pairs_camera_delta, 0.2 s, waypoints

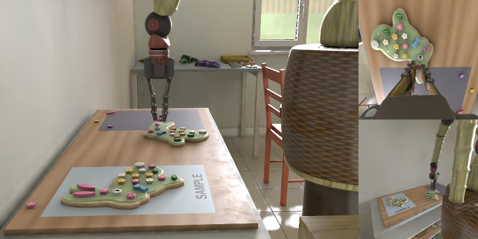R -63 -17 1189, 0 97 25, -100 2 -7, 14. Base. Camera 353, -1 -97 -25

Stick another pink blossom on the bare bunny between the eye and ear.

position x=+0 y=+7 z=+2 rotation rx=+0.0 ry=-1.9 rz=-0.6 grip=-4 | base forward=+0 left=+0 turn_left=+0.0
